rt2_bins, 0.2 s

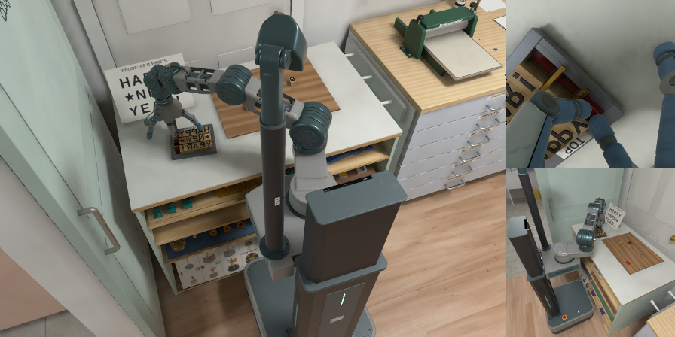R 543 356 40, 0 -3 -100, 99 -13 0, 4, tips 0 -12 156, 97 0 156, 0 10 155, -98 0 155. Base. Camera -624 350 1206, 60 -15 -78, -30 -95 -5

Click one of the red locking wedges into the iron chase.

0 128 128 125 128 128 128 255 128 128 128 128 128 128 128 128 128 128 128 128 128 128 128
